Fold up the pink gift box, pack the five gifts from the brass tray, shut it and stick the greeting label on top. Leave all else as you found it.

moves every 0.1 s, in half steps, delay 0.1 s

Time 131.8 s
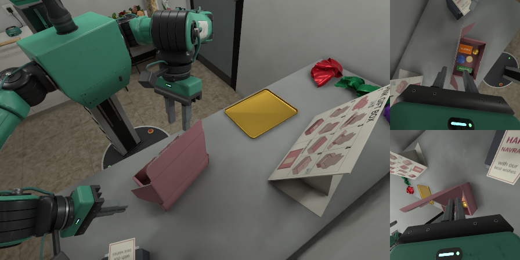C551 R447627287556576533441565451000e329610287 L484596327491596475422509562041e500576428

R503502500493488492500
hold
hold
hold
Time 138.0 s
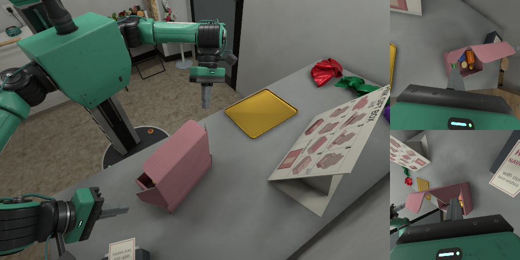C551 R447628286557574535450565443000e329612287 L502617364488583445419460457000e517607479

L535556482495464552500
L520538488495476532500
L507512498
L499498502500498500500
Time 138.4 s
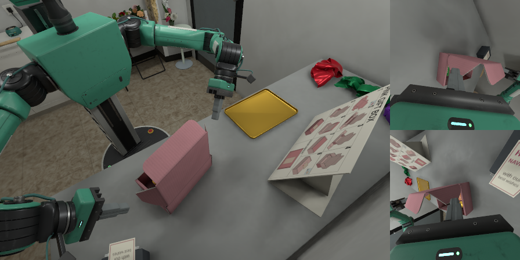C551 R448628286557574535450565443000e329612287 L510628360474574438451435442000e516617482

L499498502
hold
hold
R533504513500498500500 L495506478
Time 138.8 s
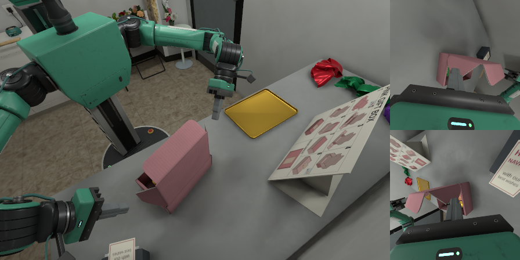C551 R447628286557574535450565443000e329612287 L510628360475574438452435441000e516617482

R561508526500496500500 L491512457500498500500
R560508530 L486512456
R538504530 L480506467500498500500
R522500533 L473500473
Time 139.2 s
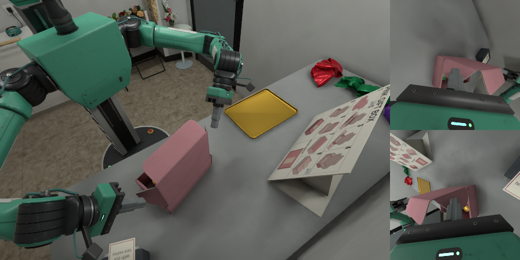C551 R458630291556574536451565442000e338614287 L508630352475574438452435441000e515618475

R520498533 L473500473
R522500530 L477500474
R521502532498498499500 L476502476498500499500
R500508533493498492500 L470508496493500492500e499504504
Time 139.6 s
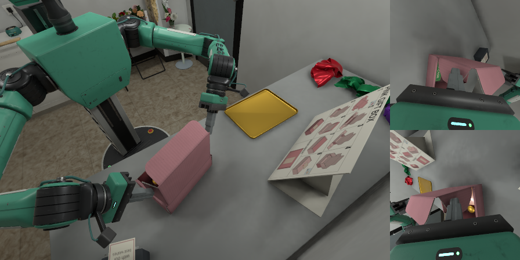C551 R463630297556574536452565442000e342614287 L503630346476574438453435441000e515618469

R476514534488500486500 L462514519488500486500
R461520536488500483500 L458520531485500483500
R463524537488500483500 L461524530485500483500
R467530532485500483500 L465530528485500483500
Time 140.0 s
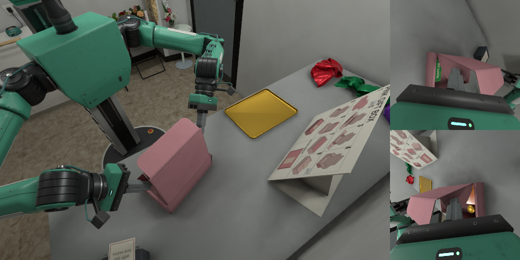C551 R458633304564571530458565436000e334616287 L495633350483571431446435446000e515620475

R468534531485500483500 L466536527486500482500
R471540530487498484500e444506509 L467540525486500482500
R473542527488498483500 L471540523485500483500
R477544523486500482500 L475544521487502484500
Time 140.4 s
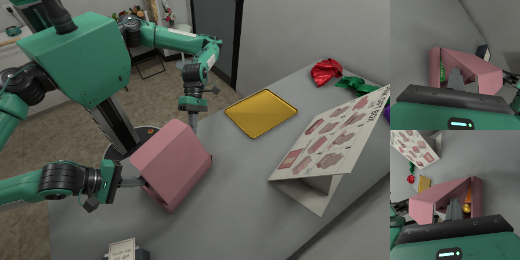C551 R451640309573565523467562429000e321618289 L488641355493565424437438453000e513626484

R480548519485500483500 L478548518487502484500
R484548518485500483500 L482548514485500483500
R488544516488498483500 L486546512485500483500
R491528511493498489500 L491528508
